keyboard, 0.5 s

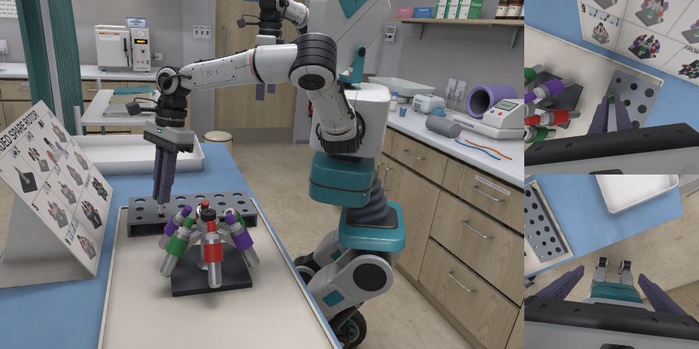R 24 205 1198, 0 100 0, 26 0 97, 128. L -209 388 810, -12 99 -13, -71 1 70, 15. Base. Camera 486, 2 37 93, 100 -6 0

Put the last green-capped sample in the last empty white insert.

L> d5 r72 s4 i1 l1 x14
